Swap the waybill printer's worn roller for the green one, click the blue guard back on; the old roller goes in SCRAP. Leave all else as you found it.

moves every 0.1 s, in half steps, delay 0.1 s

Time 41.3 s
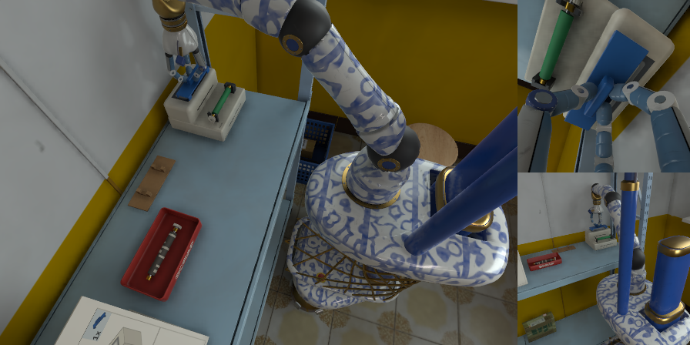C558 R452639411500600500406500533014t500483646i512508645m487508645e524575368

R584508473
R555528486
R523538498
R507534501
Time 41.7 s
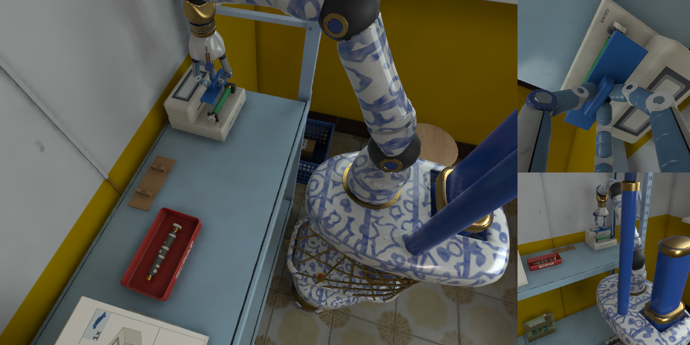C558 R466643406499600500406499533014t500483646i511508645m487508645e535567363

R502522499
hold
hold
hold
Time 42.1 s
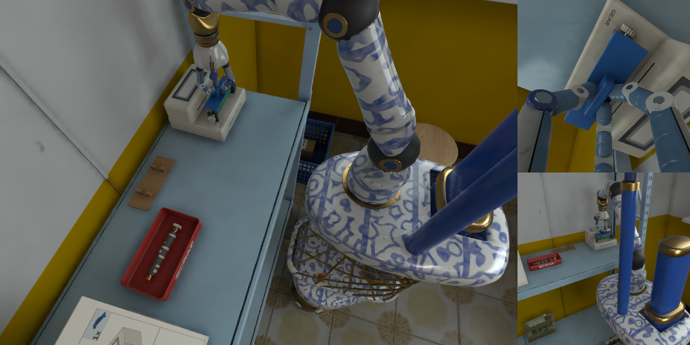C558 R467647406500600500406500533014t500483646i511508645m487508645e534568363

hold
R500508500504500498500
R501516497505498498500
R501516497i497496498m503497498
R499512498
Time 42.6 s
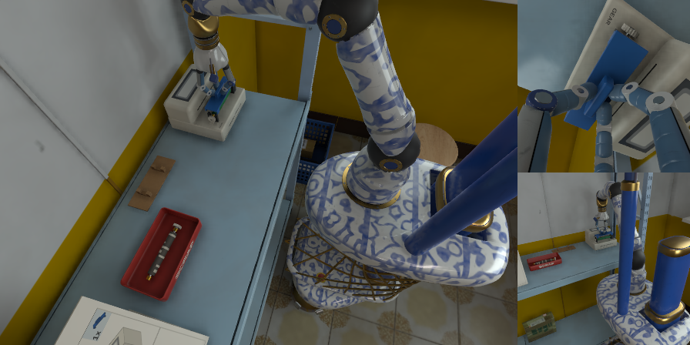C558 R467649406501600502405500532014t500483646i511508645m487508645e534568363

R499510498502500499500
R498506495500500500500
R499504498495500502500
R501508502491500504500
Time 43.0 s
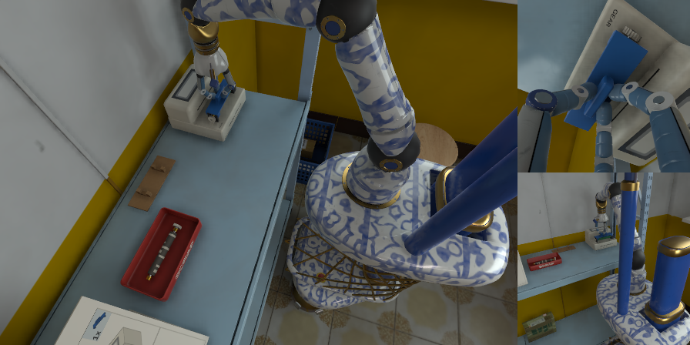C558 R466651405501600502405500532014t500483646i511508645m488508645e533568363

R502514504
R501518502
R500520500
R500524500
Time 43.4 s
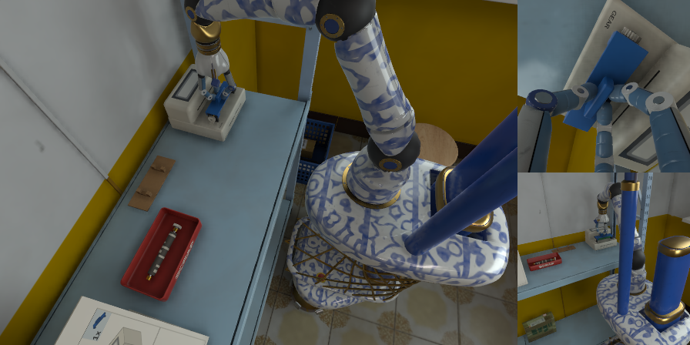C558 R467653406499600499405500532012t500484645i510508645m489508644e533569364

Rt500503500i500495499m501496500
Rt500503500i499497499m501497500
R500508500
R500498500
